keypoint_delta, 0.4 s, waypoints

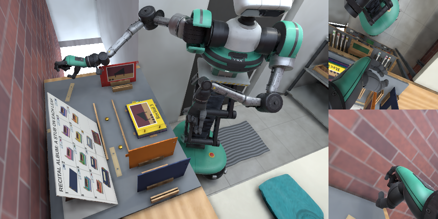R -441 699 816, -67 71 -21, -70 -70 -16, 24, tips 17 21 106, 16 76 108, 6 44 74, -10 40 66, -21 39 59. L 245 753 559, -5 46 -88, 2 -88 -47, 13, tips 14 -33 124, 24 -60 125, 7 -60 125, -10 -40 66, -21 -39 59. Base. Camera 868, 8 74 67, 99 -11 0

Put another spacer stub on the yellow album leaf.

R456505488562530520555557515t500502500i501495500m500499500r500500499l501500500 L500501500500503502500495497t500500500i500500500m500500500r500500500l500500500 B500500501
